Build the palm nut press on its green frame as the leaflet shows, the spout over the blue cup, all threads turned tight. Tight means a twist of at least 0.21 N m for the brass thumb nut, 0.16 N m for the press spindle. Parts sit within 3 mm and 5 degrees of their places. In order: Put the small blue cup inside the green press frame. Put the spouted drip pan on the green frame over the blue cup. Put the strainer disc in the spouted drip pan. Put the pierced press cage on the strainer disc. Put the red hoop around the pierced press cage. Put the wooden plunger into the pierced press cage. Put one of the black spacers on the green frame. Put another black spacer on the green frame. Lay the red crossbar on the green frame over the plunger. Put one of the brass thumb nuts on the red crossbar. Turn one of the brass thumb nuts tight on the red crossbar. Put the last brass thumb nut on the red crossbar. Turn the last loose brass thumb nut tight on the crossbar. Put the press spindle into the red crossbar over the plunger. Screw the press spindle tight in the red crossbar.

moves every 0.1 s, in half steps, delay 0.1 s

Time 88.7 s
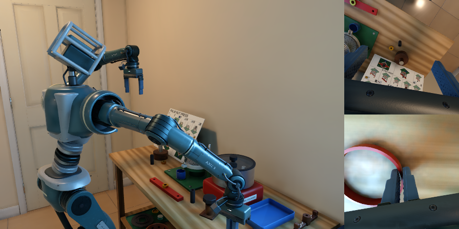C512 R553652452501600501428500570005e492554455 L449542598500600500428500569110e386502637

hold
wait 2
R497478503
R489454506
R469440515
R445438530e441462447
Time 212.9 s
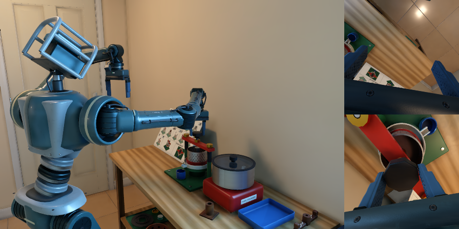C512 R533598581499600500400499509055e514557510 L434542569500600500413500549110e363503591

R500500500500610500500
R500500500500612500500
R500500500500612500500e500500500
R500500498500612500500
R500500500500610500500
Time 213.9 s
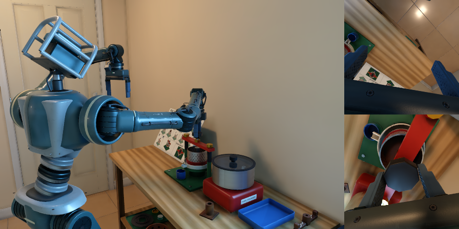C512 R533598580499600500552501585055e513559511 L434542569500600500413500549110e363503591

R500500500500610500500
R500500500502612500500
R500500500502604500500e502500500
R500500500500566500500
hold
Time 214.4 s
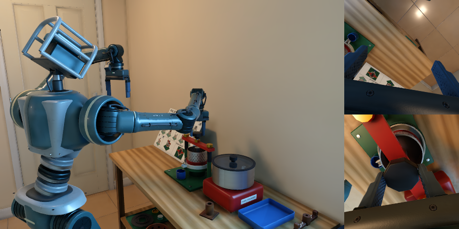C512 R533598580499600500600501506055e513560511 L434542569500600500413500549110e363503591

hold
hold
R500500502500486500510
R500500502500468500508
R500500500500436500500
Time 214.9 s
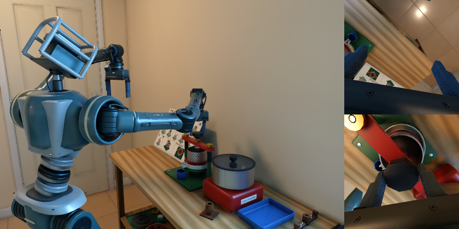C512 R533598581499600500600501508063e513560511 L434542569500600500413500549110e363503591

R500500500500406500500
R500500500500392500500
R500500500500390500500
R500500500500388500500
R500500500500390500500
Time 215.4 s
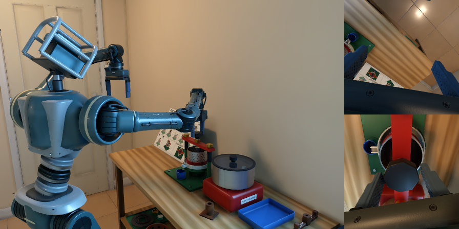C512 R533598581499600500557501582063e513559511 L434542569500600500413500549110e363503591

R500500500500390500500e503486497
R500500500500390500500
R500500498500390500500
R500500498500390500500
R500500500500390500500
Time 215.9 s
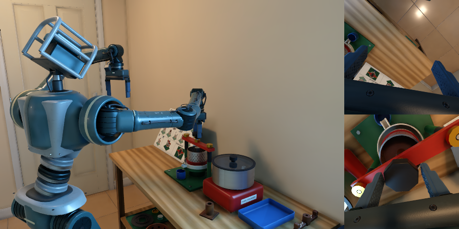C512 R533598580499600500461499592063e514557510 L434542569500600500413500549110e363503591

R500500500500388500500
R500500500498388500500
R500500500500390498500
R500500500500390500500e502490500
R500500500500390500500
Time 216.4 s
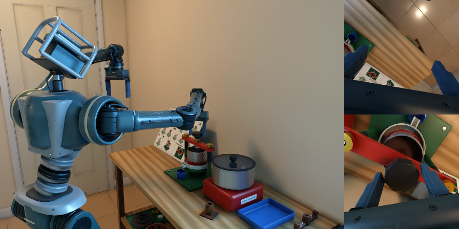C512 R533598581499600500401499514063e514556510 L434542569500600500413500549110e363503591

R500498500500390500500
R500500500500388500500
R500500500500390500500
R500500500500388500500
R500500500500388498500e502492500
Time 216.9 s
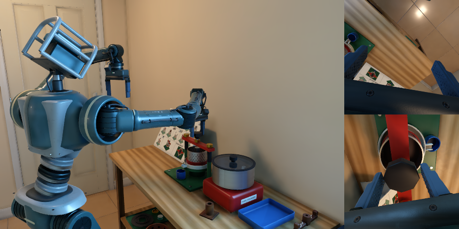C512 R533598580499600500435499424063e514556510 L434542569500600500413500549110e363503591

R500500500500390498500
R500500500500390500500
R500500500498390500500
R500500500498388500500
R500500502500390500500e500494502
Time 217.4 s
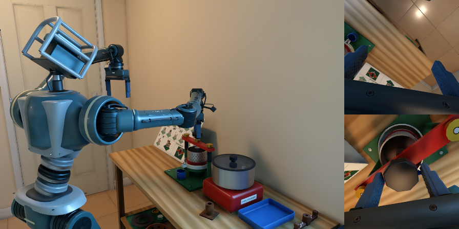C512 R533598580499600500531500405063e514555510 L434542569500600500413500549110e363503591

R500500500500390500500
R500500500500398500492
R500500500500446500500
R500500500500504500492
R500500500500560500492
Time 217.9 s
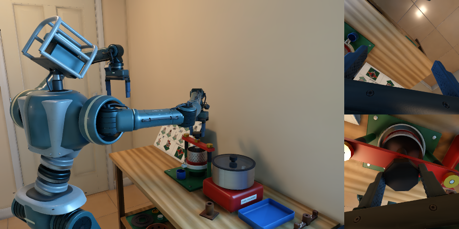C512 R533598580499600500586500449056e514554510 L434542569500600500413500549110e363503591

R500500500500594500500e500496500
R500500500500608500492
R500500500502610500500
R500500500502610500500
R500500500502610500500
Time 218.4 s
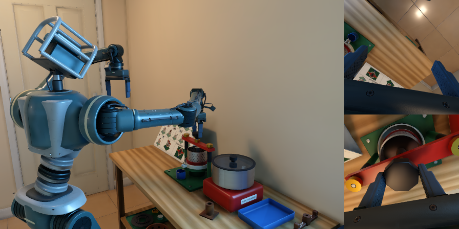C512 R533598580499600500517500401055e514555510 L434542569500600500413500549110e363503591

R500500500502610500500e500502502
R500500500502612500500
R500500500502610500500
R500500500502612500500e502502498
R500500500502612500500
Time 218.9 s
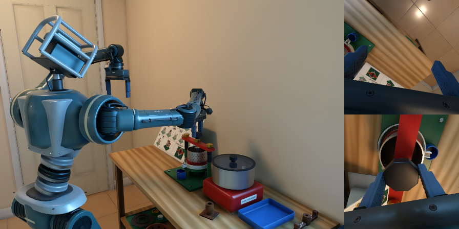C512 R533598581499600499425499434055e514556510 L434542569500600500413500549110e363503591

R500500500502610498500
R500500500502610498500
R500500498502610498500e502504500
R500500498500612498500
R500500500500612498500
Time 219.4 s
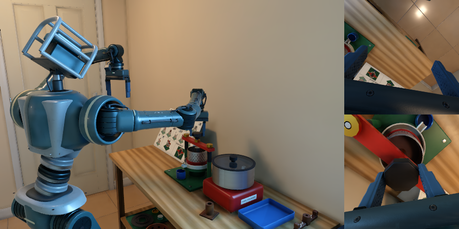C512 R533598581498600500404498528055e513557510 L434542569500600500413500549110e363503591

R500500500500612498500e500500500
R500500500500610498500
R500500500500610498500
R500500500500610500500
R500500500500612500500
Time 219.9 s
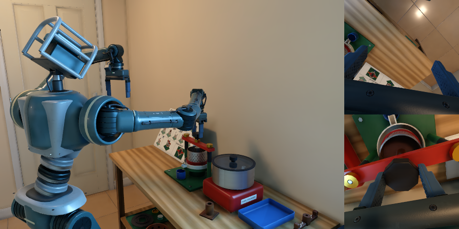C512 R533598581499600500473499596055e513558510 L434542569500600500413500549110e363503591

R500500500500612500500e500500500
R500500500500612500500
R500500500500612500500
R500500500500610500500
R500500500500612500500
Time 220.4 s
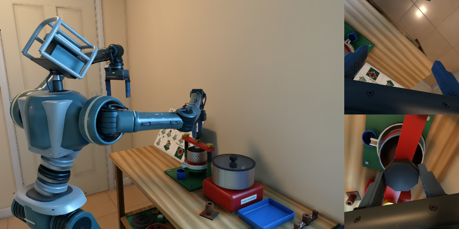C512 R533599580499600500568501573055e513560511 L434542569500600500413500549110e363503591

R500500500500610500500e498502502
R500500500500604500500
R500500500500566500500
R500500500500524500500
hold
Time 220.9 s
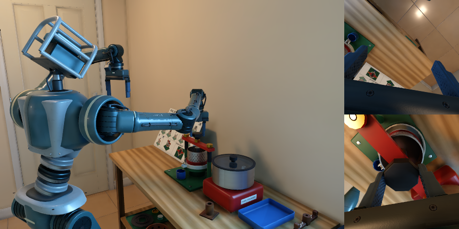C512 R533599580499600500600501503055e513561511 L434542569500600500413500549110e363503591

hold
R500500500500486500510
R500500500500468500508
R500500500500436500500
R500500500500406500500
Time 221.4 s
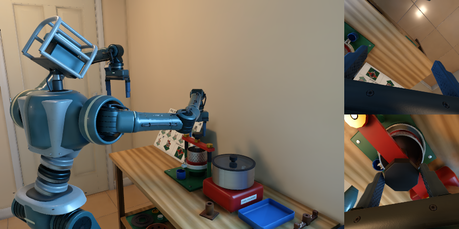C512 R533599580499600500598501519063e513561511 L434542569500600500413500549110e363503591

R500500500500394500500
R500500500500390500500e503490497
R500500500500390500500
R500500500500390500500
R500500500498390500500
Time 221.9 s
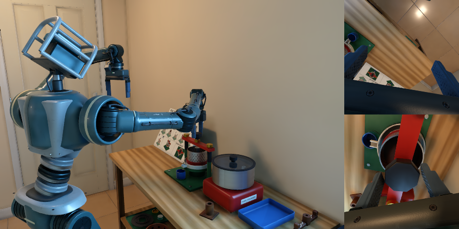C512 R533599580499600500539500592063e513559510 L434542569500600500413500549110e363503591

R500500500498390500500
R500500500500388500500e503488497
R500500500500388500500
R500500500500390500500
R500500500500390500500
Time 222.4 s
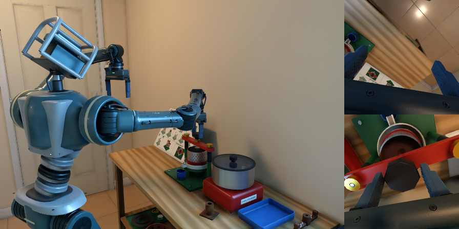C512 R533599580499600500442500582063e514557510 L434542569500600500413500549110e363503591

R500500500498390500500
R500500500498390500500
R498500500500390500500
R500500500500388500500e502492500
R500500500500388500500
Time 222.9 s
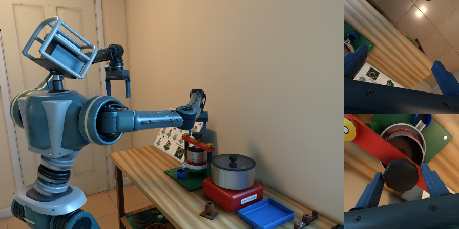C512 R533599580499600500400499495063e514556510 L434542569500600500413500549110e363503591

R500500500500390500500
R500500500500390500500
R500500500500390500500
R500500500500388500500e502492498
R500500500500390500500
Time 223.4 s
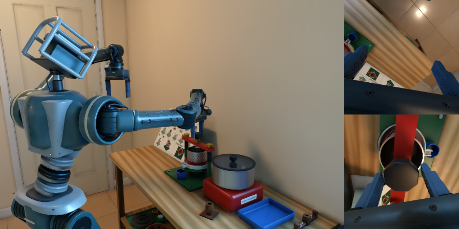C512 R533599581499600500452499412063e514555510 L434542569500600500413500549110e363503591

R500498500500390500500
R500500500500388500500
R500500500500390500500
R500500500500390498500
R500500500500388498500e502490500
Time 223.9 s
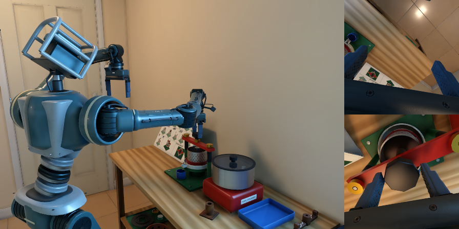C512 R533598580499600500549501413063e514555510 L434542569500600500413500549110e363503591

R500502500500398500492
R502500500500448500500
R502500500500508500492
R500500500500560500492
R500500500500594500500
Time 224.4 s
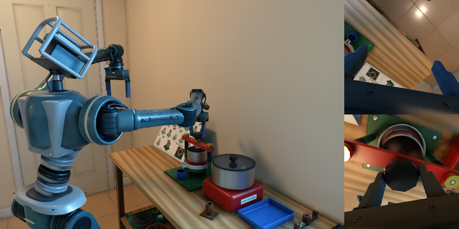C512 R533599580499600500581500442056e514554509 L434542569500600500413500549110e363503591

R500500500500608500492
R500500500500610500500e500498498
R500500500502610500500
R500500500502612500500
R500500500502610500500
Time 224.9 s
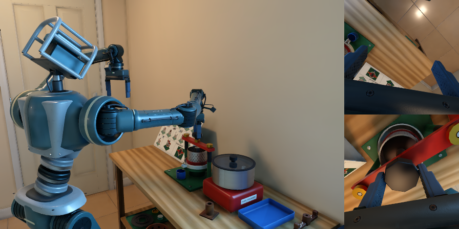C512 R533599581499600499497499400055e514555510 L434542569500600500413500549110e363504591

R500500500502612500500
R500500500502610500500
R500500500502610500500e502498498
R500500500502610500500
R500500498502612498500
